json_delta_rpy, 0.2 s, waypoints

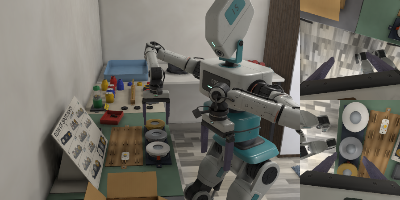R 353 -198 116, 1 1 -100, 92 -40 0, 102. L 348 289 169, 0 0 -100, 0 -100 0, 128. Base. Camera 980 1077 778, -39 -85 -36, -90 43 -1

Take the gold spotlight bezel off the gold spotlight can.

{"right": {"position": {"x": -21.1, "y": -49.6, "z": -0.9}, "rotation": {"roll": -0.5, "pitch": 0.4, "yaw": 0.0}, "grip": 1.00}, "left": {"position": {"x": -0.2, "y": -0.1, "z": 0.0}, "rotation": {"roll": 0.1, "pitch": 0.0, "yaw": 0.0}}, "base": {"forward": 0.2, "left": 0.2, "turn_left": 0.0}}
